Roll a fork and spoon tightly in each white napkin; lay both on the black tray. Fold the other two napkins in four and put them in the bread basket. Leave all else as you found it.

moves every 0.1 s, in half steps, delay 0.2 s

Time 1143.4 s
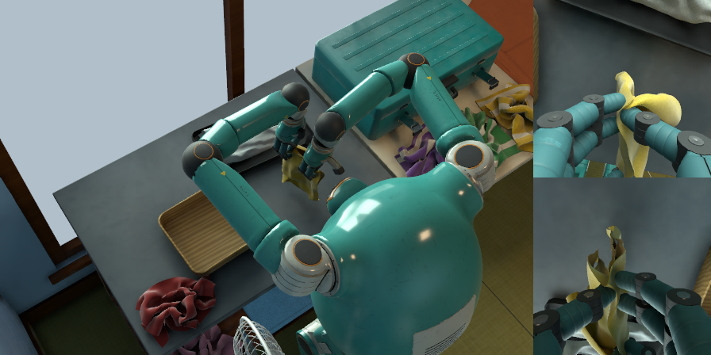C558 R541877492489599509428499431000t500486645i512501646m488501646e602824536 L525876507498600499572502570000t500507643i512495646m488494646e473811455

hold
hold
hold
hold
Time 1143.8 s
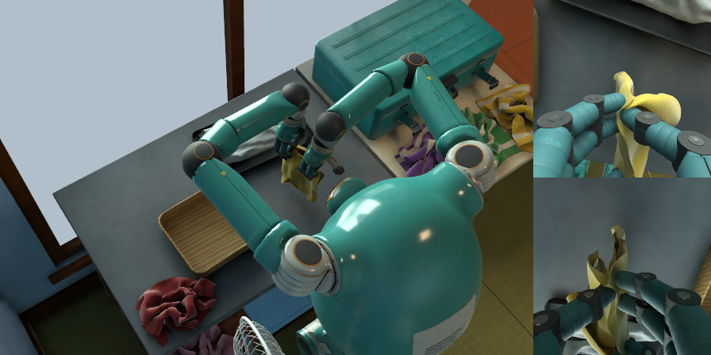C558 R541877492489599509428499431000t500486645i512501646m488501646e602824536 L525877507498600499572502570000t500507643i512495646m488494646e473811455

hold
hold
hold
hold
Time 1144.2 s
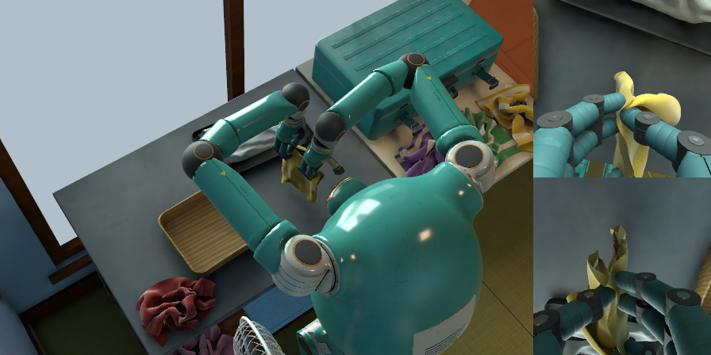C558 R541877492489599509428499431000t500486644i512501646m488501646e602824536 L525877507498600499572502570000t500507643i512495646m488494646e473811455

hold
hold
hold
hold
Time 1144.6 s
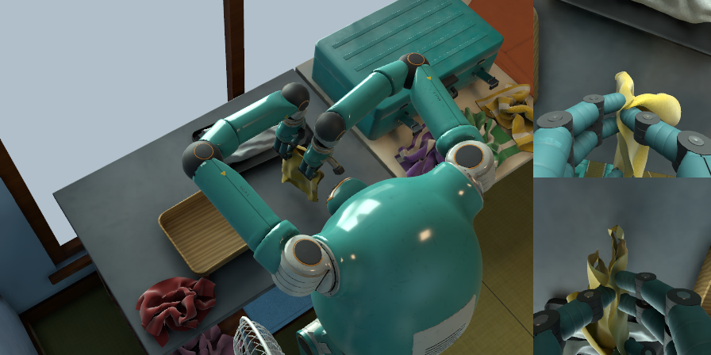C558 R541877492489599509428499431000t500486644i512501646m488501646e602824536 L525877507498600499572502570000t500507643i512495646m488494646e473811455

hold
hold
hold
R492496497500494500500 L486494495500494500500
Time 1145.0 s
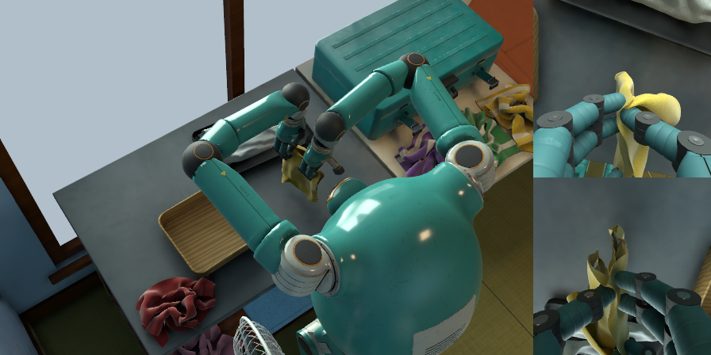C558 R541877492489599509428499431000t500486644i512501646m488501646e602824536 L525877507498600499572502570000t500507643i512495646m488494646e473811455

R480490494500488500500 L473490488500488498500
R471484492500482500500 L461486483500482498500
R467484491500480500500 L456484478500478500500
R464482493500478500500 L454484478500478500500
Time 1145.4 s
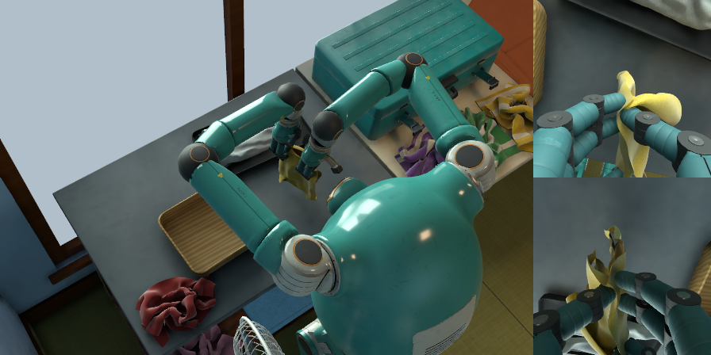C558 R538875492489599508432499426000t500486644i512502646m488501646e601823535 L522875505499600499567501574000t500507643i512495646m488494646e470811453

R464482493500476500500 L452484478500478498500
R464484493500476500500 L452484478500478498500
R464486495502478500500m500483490 L454484478500476500500
R464486495502478500500 L455488480500476500500
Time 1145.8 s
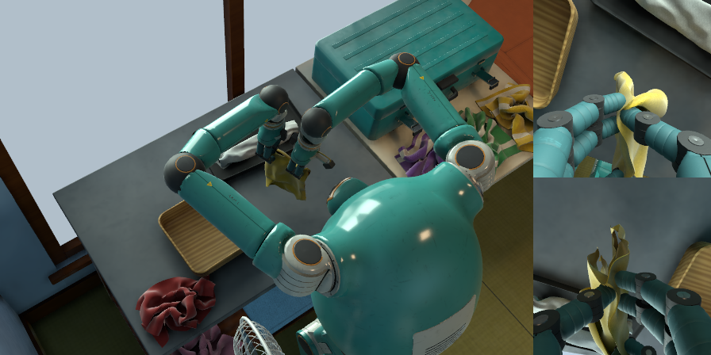C558 R531872490488599506446499416000t500487644i512502646m488501646e595821533 L512872500500600499554501584000t500507643i512495646m488494646e464809445

R464488495500478500500 L457490481500478500500
R462490495500478500500 L457492481500478500500
R462494497502478500500 L457494483500478500500
R464496497502476502500 L459496483502476500500
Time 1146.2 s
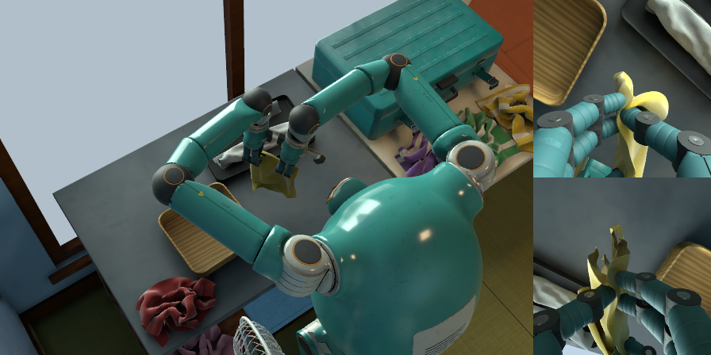C558 R523869489487599504460499408000t500487644i512502646m488501646e589819531 L502869496500600500539500592000t500507643i512495646m488494646e458807437

R464498497504476502500 L459498481504476500500e483490461
R464498497504476504500 L459498481504478500500e483490461
R464498497504476504500 L461498481504478500500e485492461
R464500497504476502500 L461500481504476500500
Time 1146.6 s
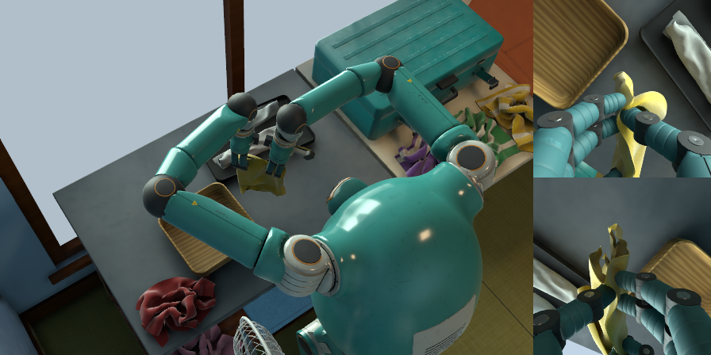C558 R515868488486599504477501403000t500487644i512502646m488501646e584818528 L493868492500600502523499597000t500507643i512495646m488494646e454806429

R462498497504476504500 L461496483504476500500
R462502497504478504500 L461500481502476500500
R464500499504478502500 L463500481504476500500
R464498499504476502500 L463500481504476500500
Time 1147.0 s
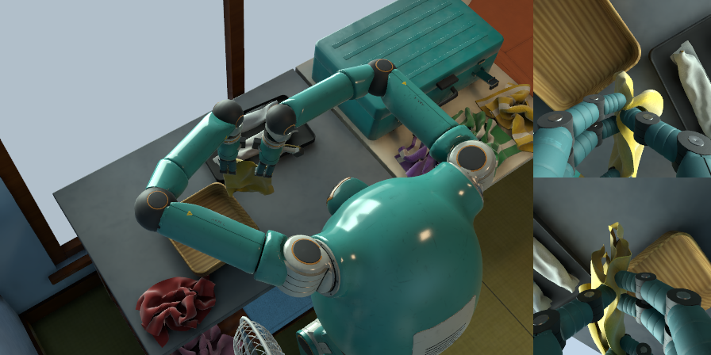C558 R506868488483598503495503400000t500487644i512502646m488501646e580818525 L485868488499600504505496600000t500507643i512495646m488494646e451804420

R464498499504476504500 L463500481504476500500
R464500501504476504500 L465500483504478500500
R462500503504476504500 L465498483504476502500
R462500501504476504500 L465500483504476502500
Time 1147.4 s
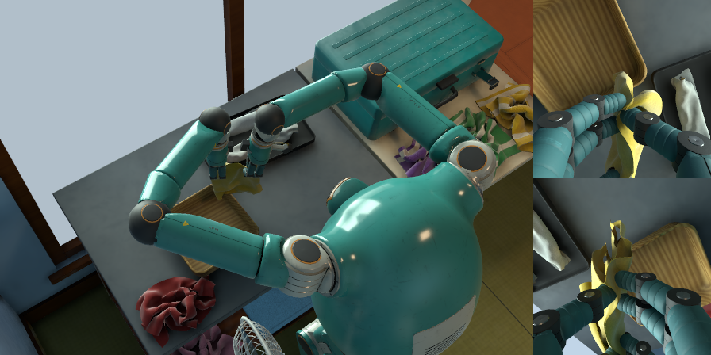C558 R499868488480598503512505401000t500487644i512502646m488501646e575817521 L477868484498600507488493599000t500507643i512495646m488494646e449804413

R462498501504476504500 L465500483504476500500
R462498503504476504500 L465500485504476500500
R461498505504478504500 L465498485504476500500
R461500505504476502500 L467500487504476500500
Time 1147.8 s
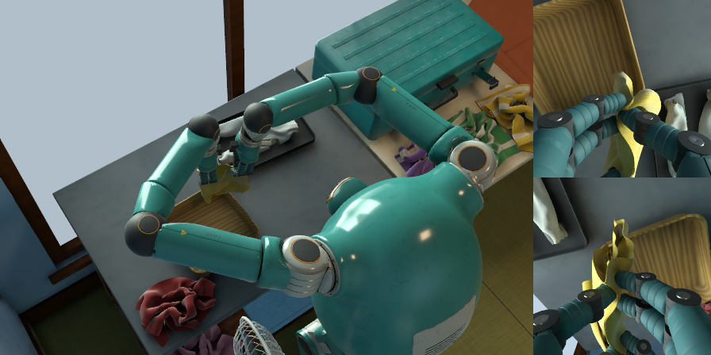C558 R490868488478597502530508405000t500487644i512502646m488501645e571817518 L470868481496599509470490595000t500507643i512495646m488494646e448804406

R461500505504476502500 L467500487504478500500
R461500507504476504500 L467500489504478500500
R461500509506476504500 L469498490504476500500
R463500511506478504500 L469500492504476502500
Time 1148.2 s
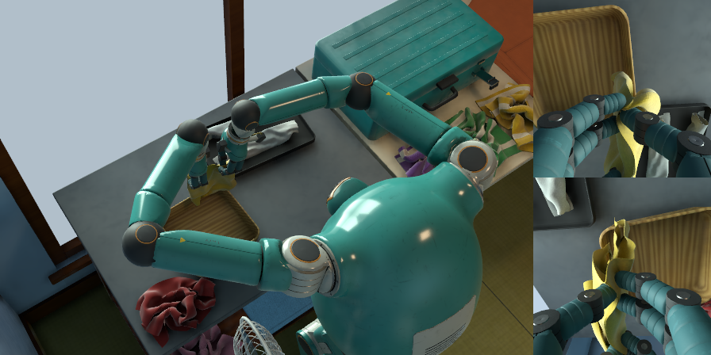C558 R482867489476597500546511412000t500487644i512502646m488501645e566817513 L462868478494599511455487588000t500507643i512495646m488494646e447803400

R461500511504478504500 L466500493504478502500
R457502515504486506500 L462502501506486502500
R452502520505494510500 L455502511508494505500
R448502526507498511500 L448504522508498507500e500500502
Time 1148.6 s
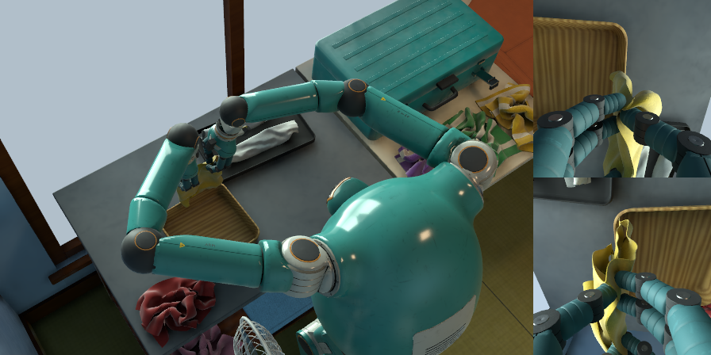C558 R473868492473596498559515421000t500487644i512502646m488501645e562817508 L455868477491599513441484579000t500507643i512495646m488494646e447803396

R448504530507500511500 L446506530509500509500e499502508
R458508527507500513500 L456508529509502509500
R468512522507500513500 L468510522508500507500
R483518515 L481516515506500504500
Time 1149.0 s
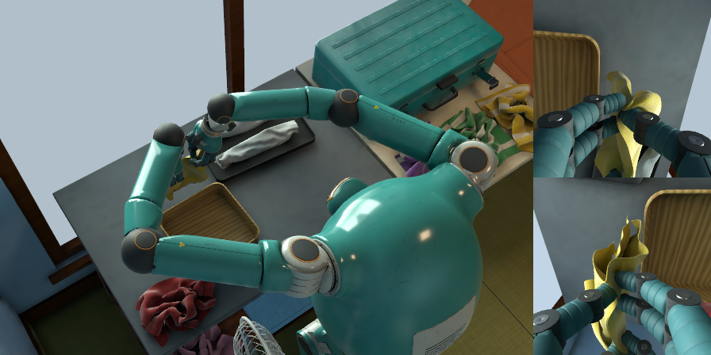C558 R462869497467594502559523423000t500487644i512502646m488501645e557817500 L444869482486597519441476577000t500507643i512495646m488494646e447803396

R493528508502502504500 L491528507504500502500
R498542504502502502500 L498546502502500502500
R498554502 L498554502502500502500
R498550502502500502500 L500550500
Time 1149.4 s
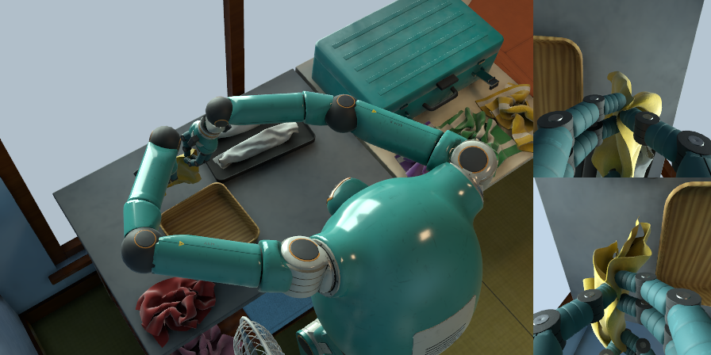C558 R459873500462592504558528423000t500487644i512502646m488501645e555820497 L441873485484596523442472576000t500507643i512495646m488494646e447806397

R500538502 L500538500
R502518502 L500520500
R500506500 L500506500
R500500500
